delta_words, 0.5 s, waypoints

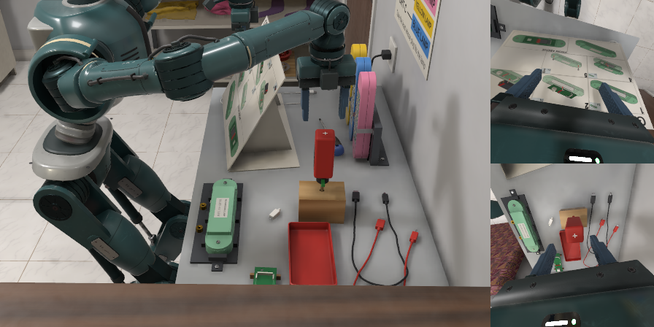R 144 582 995, 0 100 0, 100 0 6, 65. L -28 611 1405, 0 100 0, 5 0 100, 110. Base. Camera 1638, -2 58 82, 100 3 0

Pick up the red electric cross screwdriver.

R right 4 down 7 cw 5 L right 0 tipaway 0 B500500500
